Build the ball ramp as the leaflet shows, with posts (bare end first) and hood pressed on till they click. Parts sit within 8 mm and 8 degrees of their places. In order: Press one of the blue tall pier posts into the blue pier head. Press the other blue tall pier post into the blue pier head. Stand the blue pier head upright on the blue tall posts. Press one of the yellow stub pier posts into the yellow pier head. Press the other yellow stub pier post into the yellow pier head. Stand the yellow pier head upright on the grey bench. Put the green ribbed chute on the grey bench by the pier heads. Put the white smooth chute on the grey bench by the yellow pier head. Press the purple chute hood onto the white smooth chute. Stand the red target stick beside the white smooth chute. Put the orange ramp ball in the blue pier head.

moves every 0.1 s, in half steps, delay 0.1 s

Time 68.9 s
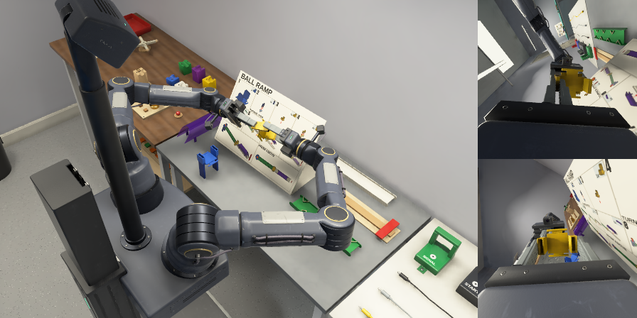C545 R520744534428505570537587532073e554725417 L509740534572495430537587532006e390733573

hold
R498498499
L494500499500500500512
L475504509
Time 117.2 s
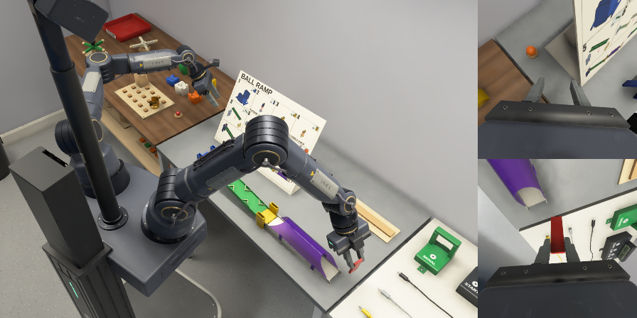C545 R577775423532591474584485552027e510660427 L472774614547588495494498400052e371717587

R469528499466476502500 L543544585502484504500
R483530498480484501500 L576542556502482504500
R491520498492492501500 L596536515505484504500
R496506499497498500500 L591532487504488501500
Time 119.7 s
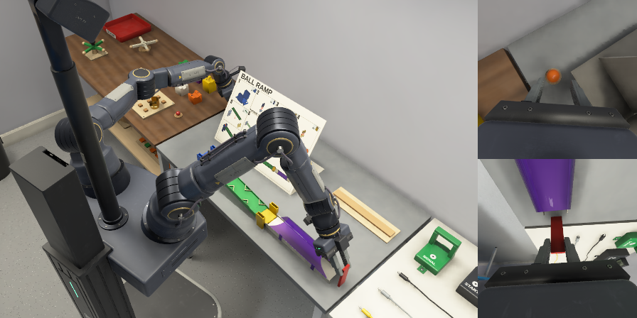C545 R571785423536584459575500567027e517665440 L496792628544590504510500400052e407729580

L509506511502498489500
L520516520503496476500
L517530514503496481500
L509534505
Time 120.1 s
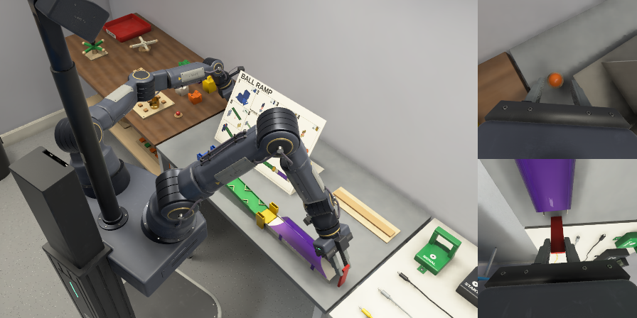C545 R571785423536584459575500567027e517665440 L498794631551586506511500401052e406732580

L504524498
R498500499500500500517 L501512498500500500460
L498502499500500500460
L498500499500500500460
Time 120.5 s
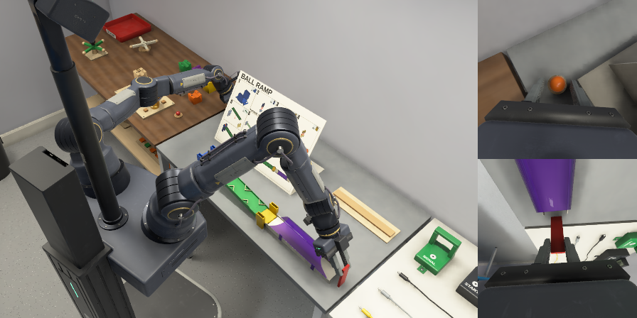C545 R571785423536584459575500567027e517665440 L500800631554584507512500401052e409736578

L497498500500500500460
L497498497500500500464
hold
R496494499 L496494499
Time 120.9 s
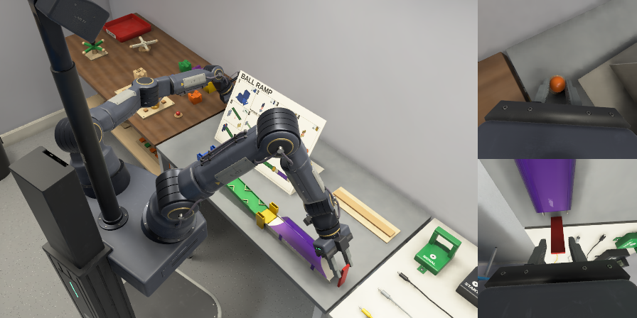C545 R571785423536584459575501567044e517665440 L500800631554584507512500401030e409737577

R492474503 L494476498
R492452506503502500500 L490456496
R504442498510514498500 L471442485
R517440486518526495500 L453434469
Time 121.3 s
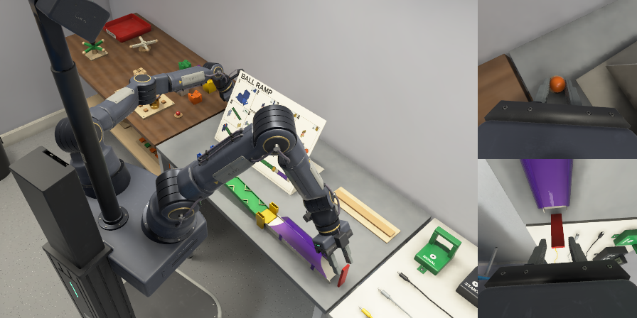C545 R571780424536584459575500566044e514662439 L499795631553584507512500401030e406734579

R532446475524536491500 L435430456
R545454467529544488500 L422430443498500499500
R550460464532548488500 L416432438
R550460464532548488500 L415432436
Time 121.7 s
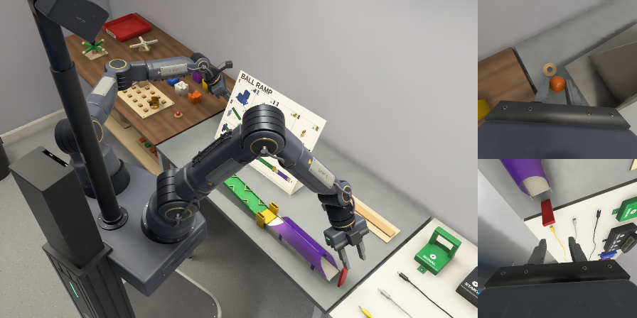C545 R578769419531588465589485543044e508658432 L486781622554584508513501401030e383722587

R543466469529542488500 L418434436
R535472475525534490500 L420436433499500502500e412444485
R523480483515522495500 L431444418497492503500e428440479
L448458401497484503500
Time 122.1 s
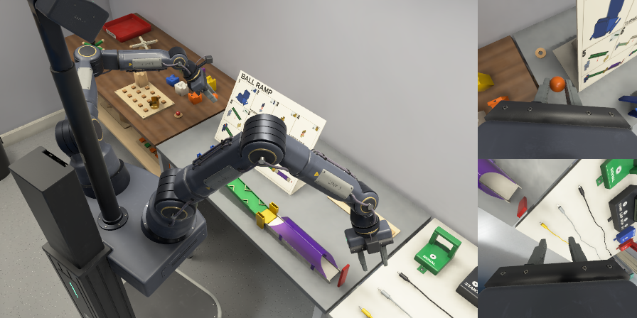C545 R588761412529593476596472508044e509659426 L468766608554584508513501401030e361708585

L473480391496478505500
L492498381495472506500
L507508379496468507500e556444490
L513512381496468507500e578464496
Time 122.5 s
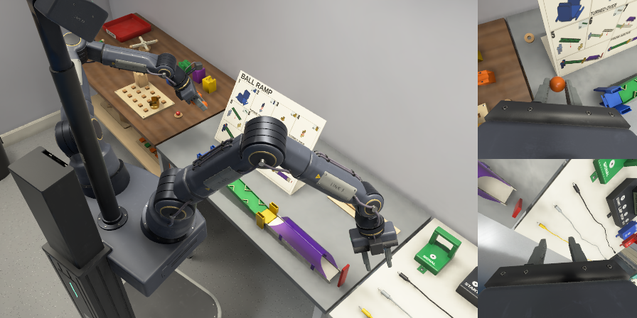C545 R589761411529593477596471504044e509660425 L461761585549586514529499404030e357691580

L514514380496466507500e595476498
L513516384496466507500e607486495
R497498500501500498500 L512516386496466507500e620496490
L512518383496466507500e633504481
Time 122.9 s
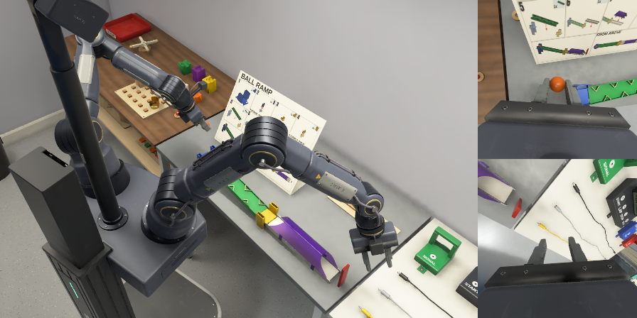C545 R589761412529593477596471504044e509660425 L465765559539589524552500415030e376685579

R498498499 L507522413496474505500
L503528454499486502500
L498522485
hold
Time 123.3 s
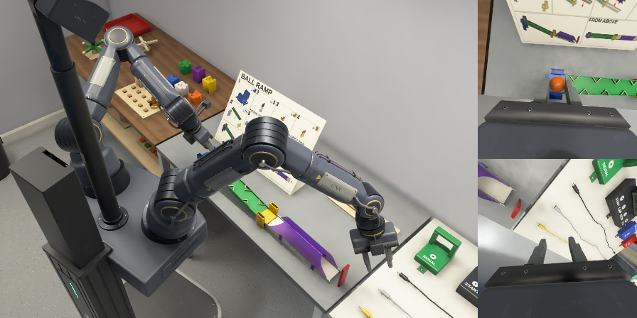C545 R589761411529593477596471504044e509659425 L467770541531590529567501426030e398687576

hold
hold
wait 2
L499498502
hold
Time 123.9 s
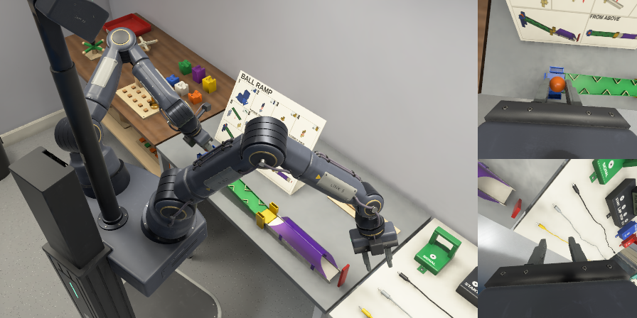C545 R589761411529593477596471504044e509659425 L467771540531591529567500426030e399688576

L497500500
L497500500
hold
hold
L497506500
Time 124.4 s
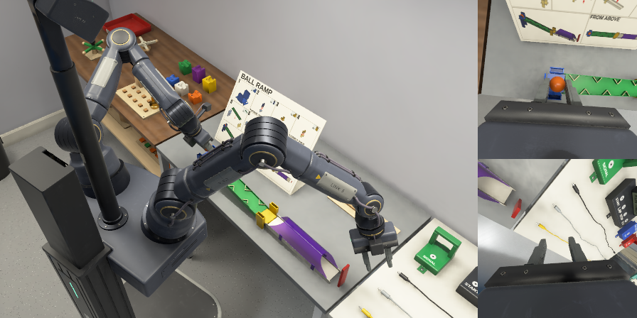C545 R589761411529593477596471504044e509659425 L467771540531591529567500426030e399688576

L496516502
L494528500
L494536500497502500500
L494534500
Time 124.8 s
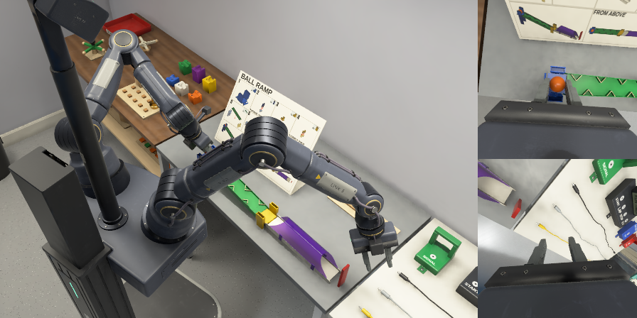C545 R589761412529593477596471504044e509659425 L467776541531591529567500426030e400690576

L496524502
L497512500
L497506500
hold
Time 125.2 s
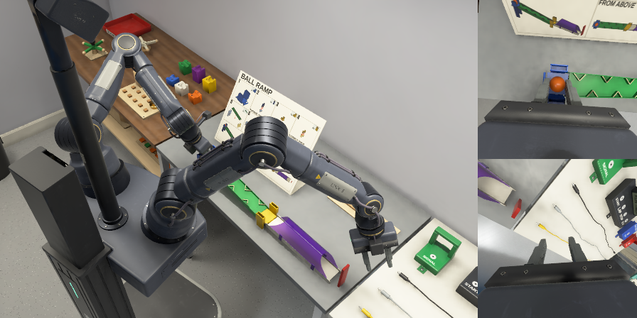C545 R589761412529593477596471504044e509659425 L467781541531591527566500425030e401694578

hold
L498498499501500498515
L498498499501500498514
L497498500500500500500
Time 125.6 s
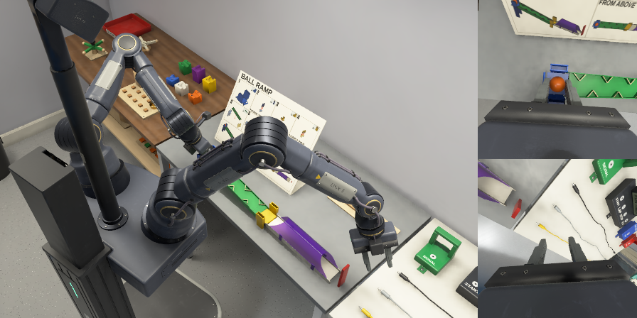C545 R589761412529593477596471504044e509659425 L467781541532591528566500425030e401694578

hold
hold
hold
hold
L495480496e494494500
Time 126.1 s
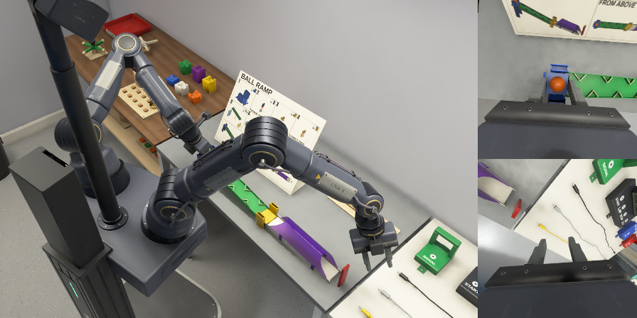C545 R589761412529593477596471504044e509659425 L466781541531591528566500425044e401694578

L491452492e486476495
L487432491
L485420490501500498500
L483412486
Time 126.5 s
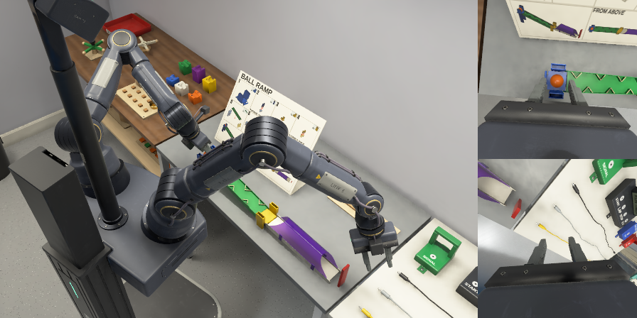C545 R589761412529593477596471504044e509659425 L465772540532591528566500425044e398688577

L482404484e462442477
L486432488e472466486
L493474496
hold
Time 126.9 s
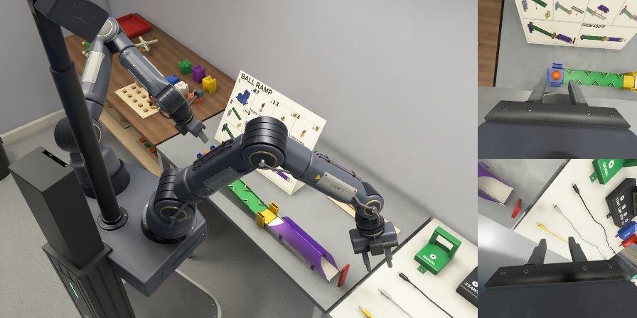C545 R589761411529593477596471503044e509659425 L462754537532590528566500425044e390677572

L499500502
hold
hold
hold
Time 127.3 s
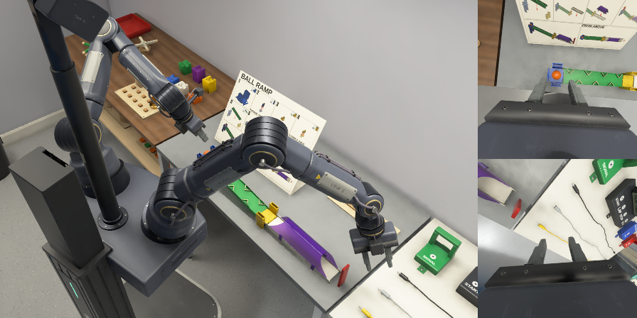C545 R589761412529593477596471504044e509659425 L462754537532590528566500425044e390676572

hold
hold
hold
hold
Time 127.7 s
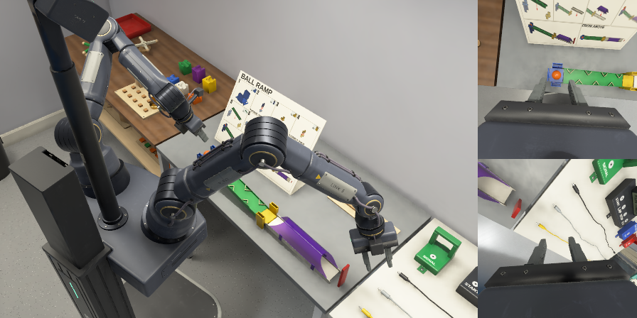C545 R589761412529593477596471504044e509659425 L462754537532590528566500425044e390677572

hold
hold
hold
hold
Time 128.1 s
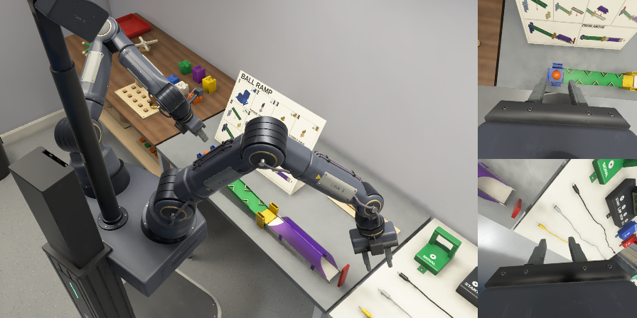C545 R589761412529593477596471504044e509659425 L462754537532590528566500425044e390677572

done
